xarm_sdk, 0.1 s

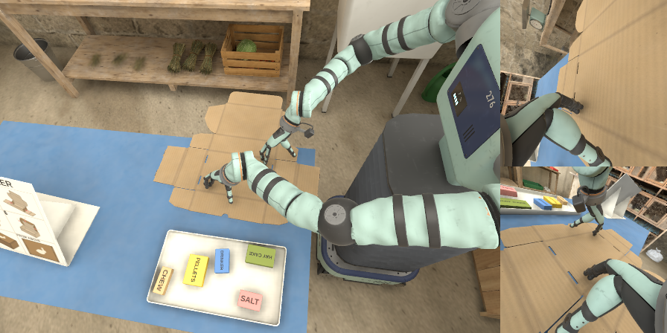R 462 -48 823, -20 27 -94, 95 29 -12, 81, tips 13 -10 103, 18 89 104, 4 90 105. L 640 98 820, 10 39 -92, -84 53 13, 81, tips 13 10 103, 17 -89 104, 3 -90 105. Base. Camera 440 425 1616, 13 -47 -87, -99 -14 -7
right.set_servo_cartesian([461.9, -47.6, 823.3, -172.8, -18.1, 104.8])
right.set_gripper_position(850)
right.move_thumb(12.6, -10.3, 103.3)
right.move_index(17.8, 89.0, 104.3)
right.move_middle(4.2, 89.6, 104.6)
left.set_servo_cartesian([639.8, 98.4, 819.8, 172.0, 22.2, -125.2])
left.set_gripper_position(850)
left.move_thumb(12.8, 10.3, 103.3)
left.move_index(16.8, -89.3, 104.1)
left.move_middle(3.4, -89.5, 105.3)
base.move(0.0, 0.0, 0.0)

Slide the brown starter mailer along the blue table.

right.set_servo_cartesian([460.3, -48.7, 820.9, -172.0, -18.1, 104.6])
right.move_middle(3.4, 89.6, 105.3)
left.set_servo_cartesian([638.8, 100.1, 814.2, 172.0, 22.2, -125.7])
left.move_index(18.8, -89.3, 104.1)
base.move(0.1, -0.2, 0.0)
